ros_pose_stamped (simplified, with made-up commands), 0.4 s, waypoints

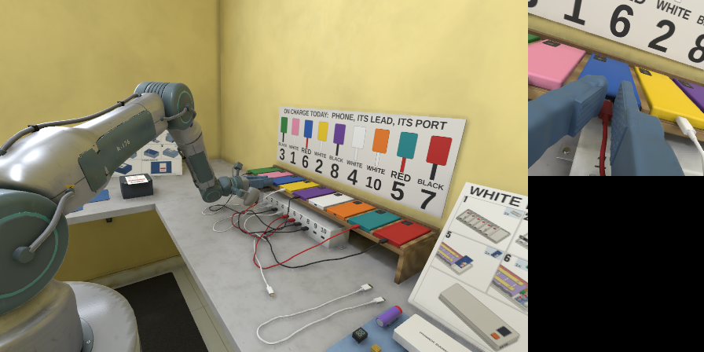R 514 667 115, 95 33 -2, 33 -95 1, 10. Base. Camera 275 -291 426, 21 94 -28, 98 -21 4
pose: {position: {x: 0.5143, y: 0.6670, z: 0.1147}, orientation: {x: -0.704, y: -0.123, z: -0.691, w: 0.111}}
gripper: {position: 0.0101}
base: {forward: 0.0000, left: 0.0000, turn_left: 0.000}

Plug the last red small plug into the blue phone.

pose: {position: {x: 0.5220, y: 0.6701, z: 0.1149}, orientation: {x: -0.705, y: -0.121, z: -0.689, w: 0.118}}
gripper: {position: 0.0008}
base: {forward: 0.0002, left: -0.0006, turn_left: 0.000}
